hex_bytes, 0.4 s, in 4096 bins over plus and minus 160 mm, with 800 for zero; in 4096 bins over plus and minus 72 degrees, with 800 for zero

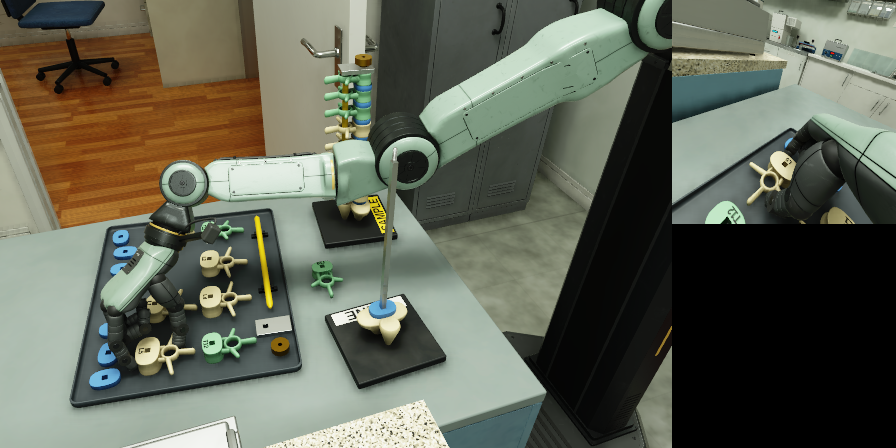R -280 659 547, 17 94 -30, -82 -3 -58, 34, tips 20 19 149, 20 92 150, 8 52 85, -14 48 76. Base. Camera 686, 0 60 80, 100 0 0

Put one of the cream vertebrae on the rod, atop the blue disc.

883811692800800800D517FF8127FF8017F28008008017C38008077DD800800800
